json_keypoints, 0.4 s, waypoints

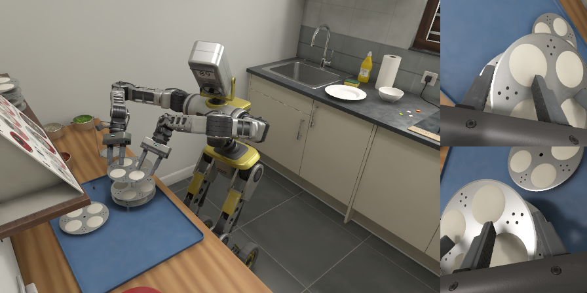R 480 -173 170, 51 41 -75, 31 -91 -29, 48. L 433 -44 169, 66 1 -75, 34 -90 29, 48. Base. Camera 1099 818 931, -68 -51 -52, -61 79 3
{"right": {"points": [418.5, -222.9, 260.8, 469.0, -142.3, 180.0, 490.3, -204.2, 160.4]}, "left": {"points": [353.7, -45.1, 259.5, 444.3, -74.8, 178.9, 421.0, -13.4, 159.3]}, "base": [0.0, 0.0, 0.000]}

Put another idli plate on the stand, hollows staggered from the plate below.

{"right": {"points": [415.7, -218.4, 247.2, 464.6, -136.0, 167.8, 486.0, -194.7, 147.3]}, "left": {"points": [353.2, -46.5, 247.9, 443.4, -78.3, 168.3, 422.1, -19.3, 147.9]}}
